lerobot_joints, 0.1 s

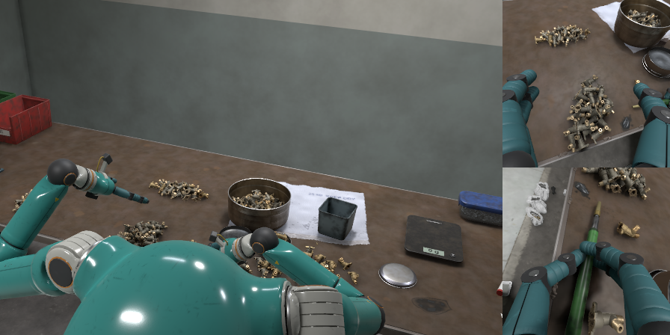R joints 76 35 -47 116 -122 59 -113, 440 130 18, 13 78 -61, 94 9 32, 0, tips 0 -9 144, 12 0 143, -12 14 147. L joints 23 59 46 133 -106 83 -81, 480 381 168, 78 -26 -57, -31 -95 0, 123, tips 0 70 145, 12 -69 147, -12 -70 147. Torso joints 325. Camera -608 -318 896, 85 26 -45, 32 -95 5
{"right_j1.pos": 76.0, "right_j2.pos": 34.8, "right_j3.pos": -47.5, "right_j4.pos": 116.4, "right_j5.pos": -121.7, "right_j6.pos": 59.0, "right_j7.pos": -112.9, "right_grip.pos": 0, "right_thumb_x.pos": 0.0, "right_thumb_y.pos": -9.2, "right_thumb_z.pos": 143.9, "right_index_x.pos": 11.5, "right_index_y.pos": 0.3, "right_index_z.pos": 143.1, "right_middle_x.pos": -11.5, "right_middle_y.pos": 14.3, "right_middle_z.pos": 146.7, "left_j1.pos": 23.4, "left_j2.pos": 59.2, "left_j3.pos": 46.1, "left_j4.pos": 133.0, "left_j5.pos": -105.7, "left_j6.pos": 82.5, "left_j7.pos": -81.0, "left_grip.pos": 97, "left_thumb_x.pos": 0.0, "left_thumb_y.pos": 70.3, "left_thumb_z.pos": 145.4, "left_index_x.pos": 11.5, "left_index_y.pos": -69.2, "left_index_z.pos": 146.7, "left_middle_x.pos": -11.5, "left_middle_y.pos": -69.9, "left_middle_z.pos": 146.8, "t1.pos": 324.8}

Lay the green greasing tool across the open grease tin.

{"right_j1.pos": 77.5, "right_j2.pos": 34.9, "right_j3.pos": -46.6, "right_j4.pos": 117.2, "right_j5.pos": -120.8, "right_j6.pos": 60.5, "right_j7.pos": -111.6, "right_grip.pos": 0, "right_thumb_x.pos": 0.0, "right_thumb_y.pos": -0.3, "right_thumb_z.pos": 140.5, "right_index_x.pos": 11.5, "right_index_y.pos": -1.9, "right_index_z.pos": 141.6, "right_middle_x.pos": -11.5, "right_middle_y.pos": -0.6, "right_middle_z.pos": 140.8, "left_j1.pos": 23.4, "left_j2.pos": 59.2, "left_j3.pos": 46.2, "left_j4.pos": 133.0, "left_j5.pos": -105.6, "left_j6.pos": 82.6, "left_j7.pos": -81.0, "left_grip.pos": 97, "left_thumb_x.pos": 0.0, "left_thumb_y.pos": 69.9, "left_thumb_z.pos": 146.0, "left_index_x.pos": 11.5, "left_index_y.pos": -69.3, "left_index_z.pos": 146.7, "left_middle_x.pos": -11.5, "left_middle_y.pos": -68.9, "left_middle_z.pos": 147.4, "t1.pos": 324.8}
